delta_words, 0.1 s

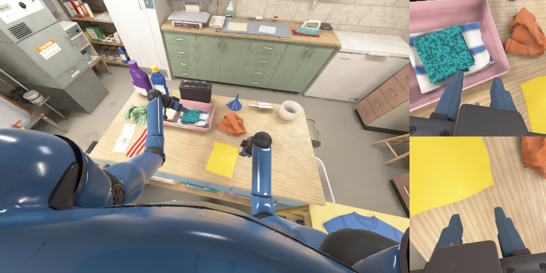R 224 707 348, -6 96 28, 45 -22 87, 48. L -131 657 611, 55 77 31, 72 -25 -65, 41. Base. Camera 850, 0 85 53, 100 0 0

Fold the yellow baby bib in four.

R left 5 down 11 near 2 tipnear 1 ccw 1 tipleft 1 L right 14 down 6 near 20 tipaway 4 cw 5 tipleft 6 open 2 B500500500
